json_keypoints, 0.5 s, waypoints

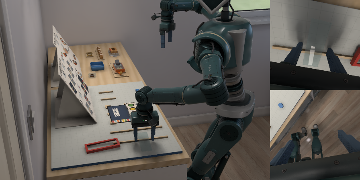R 371 -190 258, 0 0 -100, 0 -100 0, 110. L 247 453 37, 5 -8 -100, 86 52 0, 60. Base. Camera -264 1711 871, 37 -84 -41, -92 -39 -2
{"right": {"points": [370.7, -189.8, 377.7, 370.7, -124.8, 257.7, 370.7, -254.8, 257.7]}, "left": {"points": [241.1, 462.0, 156.8, 281.4, 473.2, 37.4, 212.8, 431.9, 37.2]}, "base": [0.0, 0.0, 0.000]}

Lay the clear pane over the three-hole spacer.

{"right": {"points": [370.7, -189.9, 377.7, 370.7, -124.9, 257.7, 370.7, -254.9, 257.7]}, "left": {"points": [240.9, 462.2, 149.9, 269.2, 466.3, 30.4, 224.5, 439.4, 30.3]}, "base": [-0.1, 0.1, 0.000]}
